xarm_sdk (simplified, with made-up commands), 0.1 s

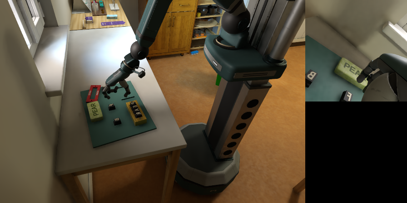R 590 111 893, -1 6 -100, 100 9 0, 41, tips 15 8 118, 15 84 118, 6 44 75. Camera 542 796 1479, -12 -73 -67, -99 14 3
arm.set_servo_cartesian([590.4, 111.0, 893.3, -179.8, -3.6, 95.0])
arm.set_gripper_position(359)
arm.move_thumb(15.2, 8.3, 118.1)
arm.move_index(15.0, 84.0, 117.7)
arm.move_middle(6.1, 43.7, 74.8)

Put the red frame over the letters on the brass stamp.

arm.set_servo_cartesian([634.5, 70.8, 885.2, -179.9, -3.1, 91.0])
arm.set_gripper_position(333)
arm.move_thumb(15.2, 12.3, 116.1)
arm.move_index(15.0, 83.0, 118.7)
arm.move_middle(6.1, 43.7, 73.8)
